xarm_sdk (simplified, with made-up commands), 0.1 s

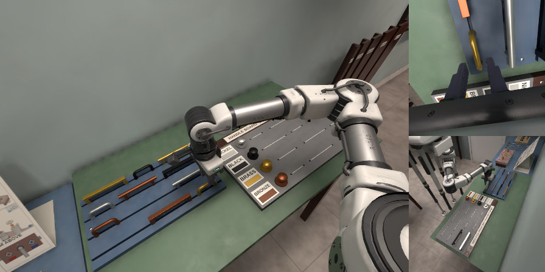R 615 53 87, 0 0 -100, 100 1 0, 30. Base. Camera 310 203 613, 63 -32 -71, -53 -85 -8
arm.set_servo_cartesian([614.5, 53.3, 87.0, 179.9, 0.3, 90.6])
arm.set_gripper_position(234)
base.move(0.0, 0.0, 0.0)

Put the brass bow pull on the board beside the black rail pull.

arm.set_servo_cartesian([614.2, 57.2, 83.0, 179.8, 0.0, 90.6])
base.move(0.0, -0.1, 0.0)
